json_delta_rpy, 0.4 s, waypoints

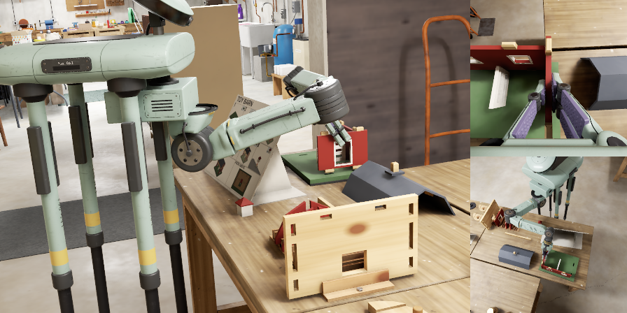R 628 387 137, 54 18 -82, 32 -95 0, 8. Base. Camera 524 -1534 614, -12 96 -26, 99 11 -7

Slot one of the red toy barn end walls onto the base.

{"arm": {"position": {"x": -0.4, "y": 1.2, "z": -9.9}, "grip": 0.00}}
